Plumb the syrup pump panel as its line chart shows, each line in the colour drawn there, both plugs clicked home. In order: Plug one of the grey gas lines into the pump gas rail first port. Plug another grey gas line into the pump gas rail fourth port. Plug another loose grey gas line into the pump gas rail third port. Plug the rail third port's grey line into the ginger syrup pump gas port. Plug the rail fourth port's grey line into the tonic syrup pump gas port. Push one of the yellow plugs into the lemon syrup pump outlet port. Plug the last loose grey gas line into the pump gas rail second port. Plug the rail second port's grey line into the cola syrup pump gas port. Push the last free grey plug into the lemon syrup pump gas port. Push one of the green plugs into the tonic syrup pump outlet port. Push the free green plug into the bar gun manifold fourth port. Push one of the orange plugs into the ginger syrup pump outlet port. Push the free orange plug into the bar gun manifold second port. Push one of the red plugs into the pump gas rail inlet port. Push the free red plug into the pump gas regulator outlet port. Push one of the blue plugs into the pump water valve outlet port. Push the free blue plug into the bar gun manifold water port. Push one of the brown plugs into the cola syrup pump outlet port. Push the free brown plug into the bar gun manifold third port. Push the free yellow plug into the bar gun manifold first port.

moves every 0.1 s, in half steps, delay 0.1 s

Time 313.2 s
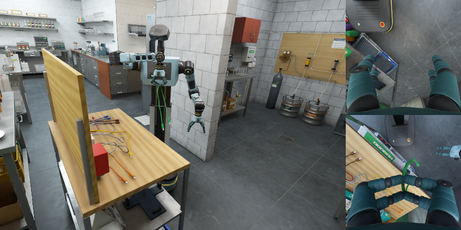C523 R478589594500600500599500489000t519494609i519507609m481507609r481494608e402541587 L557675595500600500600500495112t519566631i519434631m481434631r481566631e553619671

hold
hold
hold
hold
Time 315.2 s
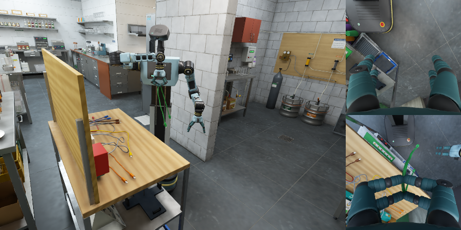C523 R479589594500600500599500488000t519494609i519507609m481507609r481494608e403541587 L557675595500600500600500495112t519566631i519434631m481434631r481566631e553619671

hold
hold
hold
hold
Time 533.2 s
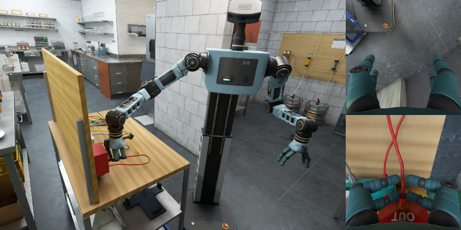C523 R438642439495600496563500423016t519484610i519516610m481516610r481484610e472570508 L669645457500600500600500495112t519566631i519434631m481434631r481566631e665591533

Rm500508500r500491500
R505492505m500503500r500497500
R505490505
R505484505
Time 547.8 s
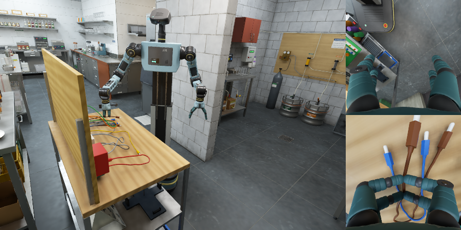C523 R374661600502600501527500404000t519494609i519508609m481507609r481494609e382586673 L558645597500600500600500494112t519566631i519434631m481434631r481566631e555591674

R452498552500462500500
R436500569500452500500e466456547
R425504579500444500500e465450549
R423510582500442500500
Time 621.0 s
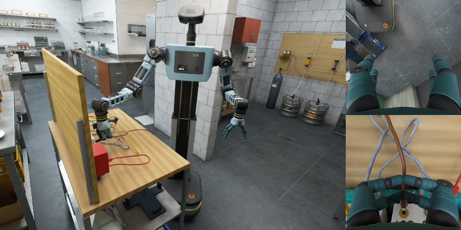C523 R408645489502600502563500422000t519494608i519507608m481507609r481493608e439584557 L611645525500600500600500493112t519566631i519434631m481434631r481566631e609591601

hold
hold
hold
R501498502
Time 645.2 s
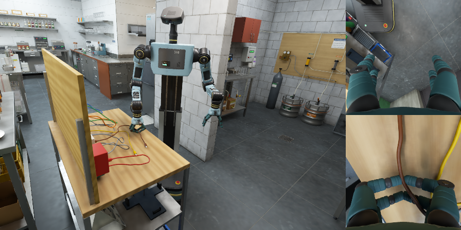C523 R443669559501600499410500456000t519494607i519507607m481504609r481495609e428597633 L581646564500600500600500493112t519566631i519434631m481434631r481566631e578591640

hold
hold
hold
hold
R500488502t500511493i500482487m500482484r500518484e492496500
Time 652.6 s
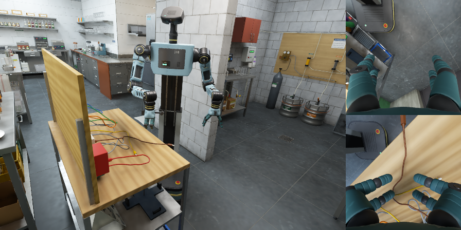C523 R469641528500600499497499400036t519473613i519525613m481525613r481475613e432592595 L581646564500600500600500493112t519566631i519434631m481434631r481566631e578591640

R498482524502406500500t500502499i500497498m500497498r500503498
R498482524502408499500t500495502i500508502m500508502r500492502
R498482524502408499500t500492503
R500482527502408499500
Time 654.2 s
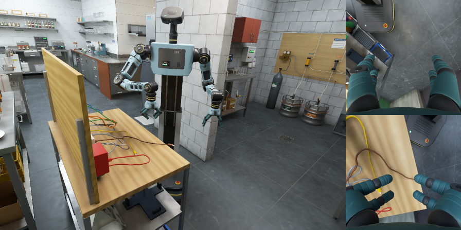C523 R469631542500600500593501538036t519474611i519526611m481526611r481474611e410581590 L581646564500600500600500493112t519566631i519434631m481434631r481566631e578591640

R499500504
hold
R497500503500500500500
hold
B503503500
B512511500
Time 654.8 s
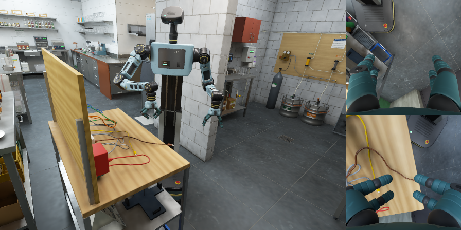C523 R469630542500600500592500540036t519474611i519526611m481526611r481474611e410581590 L581646564500600500600500493112t519566631i519434631m481434631r481566631e578591640

B524521500
B534530500
B539534500
B538534500
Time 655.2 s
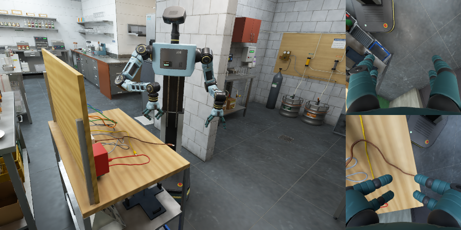C523 R475630535500600499592500540036t519474611i519526611m481526611r481474611e417581581 L587645556501600500600499493112t519566631i519434631m481434631r481566631e586591631

B532529500
B522519500
hold
hold
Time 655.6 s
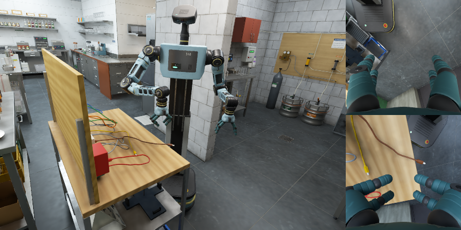C523 R489631517499600500592501540036t519474611i519526611m481526611r481474611e428581567 L600646539500600501600500494112t519566631i519434631m481434631r481566631e597590617

hold
hold
hold
hold
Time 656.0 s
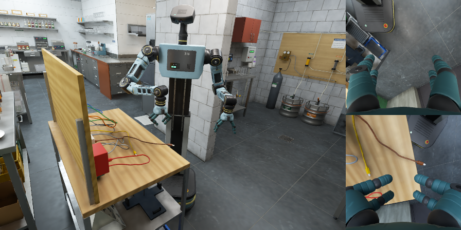C523 R487630520500600499592500540036t519474611i519526611m481526611r481474611e428581567 L598645541501600500600499493112t519566631i519434631m481434631r481566631e597590617

hold
R499498504
hold
hold
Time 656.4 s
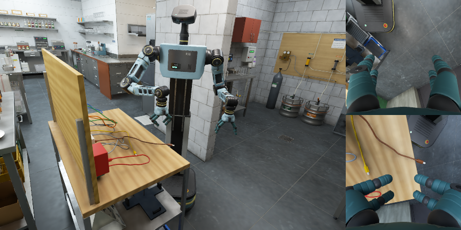C523 R488631518500600500592500540036t519474611i519526611m481526611r481474611e428581566 L599646540500600500600500493112t519566631i519434631m481434631r481566631e597591617

hold
hold
hold
R503506505500486500500
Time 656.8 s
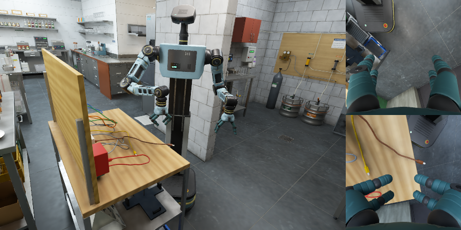C523 R488630519500600500592500540036t519474611i519526611m481526611r481474611e428581566 L599646540500600500600500493112t519566631i519434631m481434631r481566631e597591617

R508512510500470500500
R515522516500448500500
R521530517500430500500
R524536518500418500500
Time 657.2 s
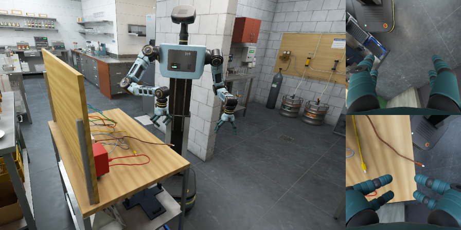C523 R489632520500600500585500552036t519474611i519526611m481526611r481474611e428581566 L599645540500600500600500493112t519566631i519434631m481434631r481566631e597591617

R524538518500414498500
R524538520500414498500
R524536520500414498500
R525538523500414500500
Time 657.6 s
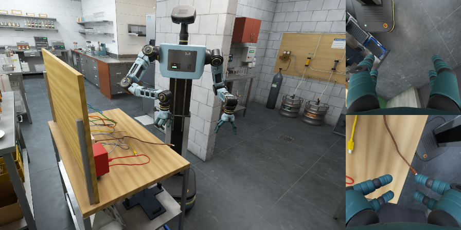C523 R493639522500600500552500586036t519474611i519526611m481526611r481474611e429580564 L599646540500600500600500493112t519566631i519434631m481434631r481566631e597591617

R524540520500416500500
R521548517500426500500
R515552514500442500500
R510552511499464498500
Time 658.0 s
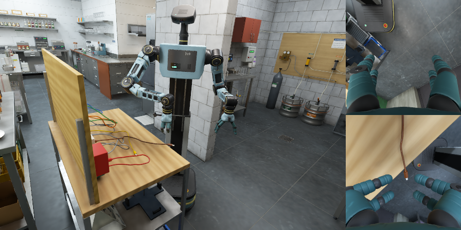C523 R497645525499600500511500599036t519474611i519526611m481526611r481474611e431579561 L599646540500600500600500493112t519566631i519434631m481434631r481566631e597591617

R504546507
R501530504
hold
R500504502500500500500
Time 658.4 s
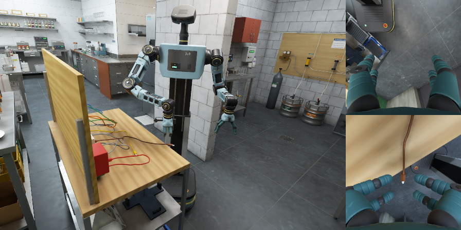C523 R498654526500600500490500600036t519474611i519526611m481526611r481474611e433580561 L599646540500600500600500493112t519566631i519434631m481434631r481566631e597591617

hold
hold
hold
R493514502499502504500t500503498i500497498m500497498r500503498
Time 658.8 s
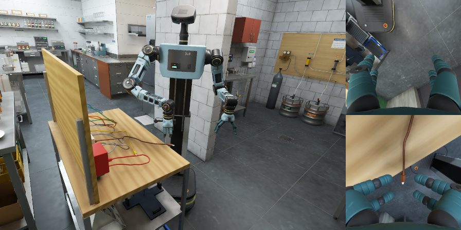C523 R498654526500600500490500600036t519474611i519526611m481526611r481474611e433581561 L599646540500600500600500493112t519566631i519434631m481434631r481566631e597591617

R487532501498506508500
R481552502499508514500t500503499r500503499
R481564502498508516500t500505500i500496500m500496500r500504500
R483564502499506514500t500505500i500495500m500495500r500505500
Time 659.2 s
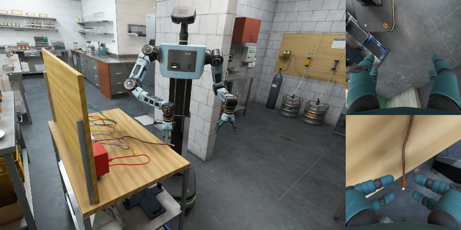C523 R496660526495600500493500600031t519477609i519524609m481524609r481477609e435582562 L599646540500600500600500493112t519566631i519434631m481434631r481566631e597591617

R489558503498504510500t500501499i500497499m500497499r500503499
R493546502t500506497i500490495m500490495r500510495
R497536503t500502499i500496498m500496498r500504498
R500524502t500505498i500493496m500493496r500507496
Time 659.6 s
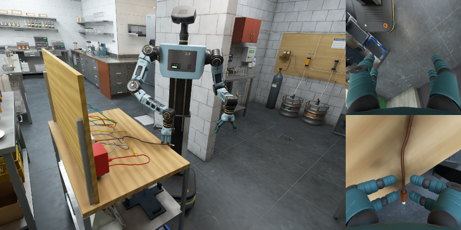C523 R494670526489599500496500600018t519483607i519517607m481517607r481484607e440584562 L599646540500600500600500493112t519566631i519434631m481434631r481566631e597591617

R500516502t500498502i500503503m500503503r500497503
Ri500503503m500503503r500496503
Ri500504503m500504503
hold
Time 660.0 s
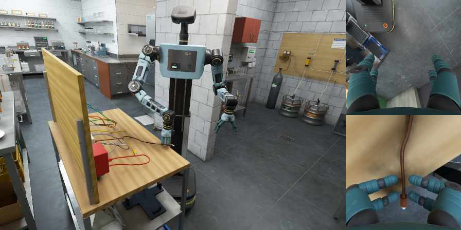C523 R494672526489599499496500600019t519482609i519517609m481517609r481483609e441585563 L599646540500600500600500493112t519566631i519434631m481434631r481566631e597591617

hold
Rt500505500i500495500m500495500r500505500
hold
Rt500505500i500495500m500495500
Rt500505500i500495500m500495500r500505500
Rt500505500i500495500m500495500r500505500
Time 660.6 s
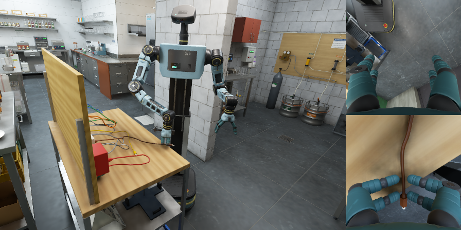C523 R494672526489599499496500600011t519486609i519514609m481514609r481486609e441585563 L599646540500600500600500493112t519566631i519434631m481434631r481566631e597591617

Rt500505500i500495500m500495500r500505500
Rt500505500i500495500m500495500r500505500
Rt500505500i500495500m500495500r500505500
Rt500505500i500495500m500500499r500499500
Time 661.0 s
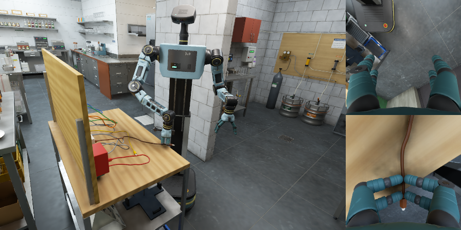C523 R494672526489599499496500600000t519493609i519508609m481509609r481492609e441585563 L599646540500600500600500493112t519566631i519434631m481434631r481566631e597591617

Rt500505499i500495499m500500499
Rt500506499i500494499r500499499
R500502502i500493498
Rt500505495i500493494m500495497r500505497
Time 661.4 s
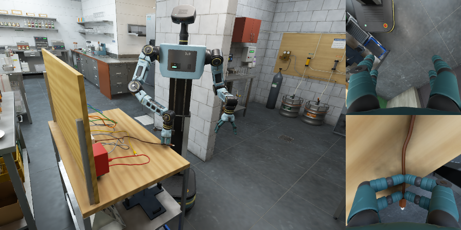C523 R495672526489599499496500600000t519495611i519507611m481508609r481491609e441585563 L599646540500600500600500493112t519566631i519434631m481434631r481566631e597591617

Rt500505495
hold
R498502501i500492494m500495497r500505497
Rt500506495
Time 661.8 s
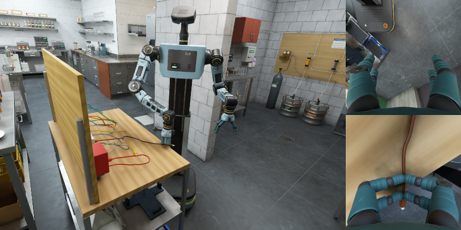C523 R495672526489599499496500600000t519495611i519507611m481507609r481492608e441585563 L599646540500600500600500493112t519566631i519434631m481434631r481566631e597591617

Ri500491493m500494496r500506496
Rt500507495i500490493m500493496r500507496
Rt500507494m500493495
Ri500489492m500492495r500508495
Ri500488491
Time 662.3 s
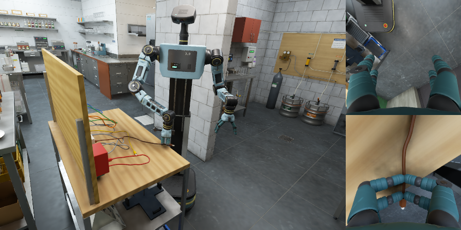C523 R495672526490599499496500600000t519495611i519507611m481507609r481492609e441585563 L599646540500600500600500493112t519566631i519434631m481434631r481566631e597591617

R498500501t500508494m500491494r500509494
R496486499500502500500t500509493i500487490m500490493r500510493
R493474494500508498500
R479470476499528496500t500509492i500486489m500489492r500511492
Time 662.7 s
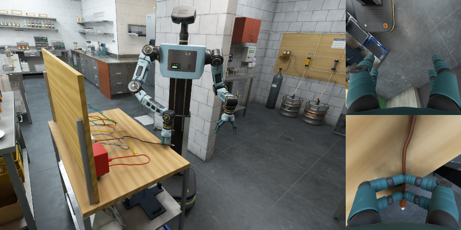C523 R494672526490599499496500600000t519495611i519507611m481507609r481492609e441585563 L599646540500600500600500493112t519566631i519434631m481434631r481566631e597591617

R462478460500548492500m500489491r500511491
R450488445498564489500t500510492i500485488m500488491r500512491
R447494440498570489500t500510491i500485487m500488490r500512490
R453500446496562491500t500511491i500484487m500487490r500513490
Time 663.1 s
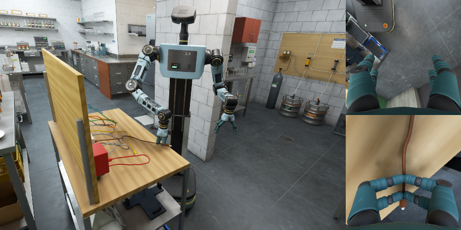C523 R489668519494600501523500597000t519495611i519507611m481507609r481492609e437583563 L599646540500600500600500493112t519566631i519434631m481434631r481566631e597591617

R461506458498550493500t500511490i500484486m500487489r500513489
R473514475497532497500i500483485m500486488r500514488
R486516488
R495514497498506500500t500512489i500482484m500485487r500515487
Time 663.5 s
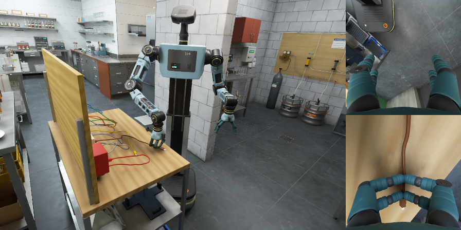C523 R483669512498600501548500588000t519495611i519507611m481507609r481492609e436583563 L599646540500600500600500493112t519566631i519434631m481434631r481566631e597591617

Rr500515486
Rt500513488i500481483m500484486r500516486
Ri500481482m500484485r500516485
Rr500517485
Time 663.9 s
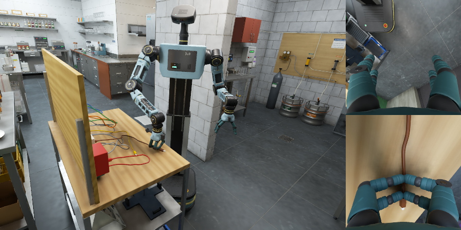C523 R483671512499600501550500587000t519495611i519507611m481507609r481492609e437583563 L599646540500600500600500493112t519566631i519434631m481434631r481566631e597591617

Rt500514487i500480481m500483484r500517484
Rt500512489i500482483m500485486r500515486
Rt500503494i500492491m500493493r500507493
Rt500493497i500504497m500504498r500496498
Rt500490499i500509499m500508500r500492500
Rt500490500m500510501r500491501
Rt500494501m500507501r500494501
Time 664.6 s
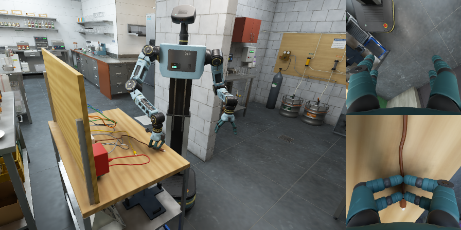C523 R483671512498600501549500587004t519490608i519509608m481510608r481490608e437583563 L599646540500600500600500493112t519566631i519434631m481434631r481566631e597591617

Rt500498500m500503500
Rr500500501
Rr500501500
hold
R500502502m500500501
R500510502
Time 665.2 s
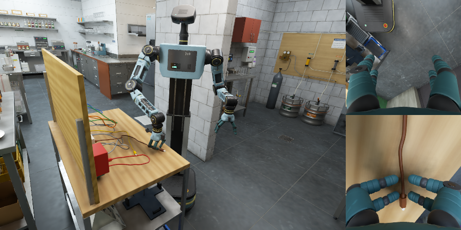C523 R483671512498600501549500587015t519484609i519516609m481516608r481484609e437583563 L599646540500600500600500493112t519566631i519434631m481434631r481566631e597591617

R500514502
hold
hold
hold
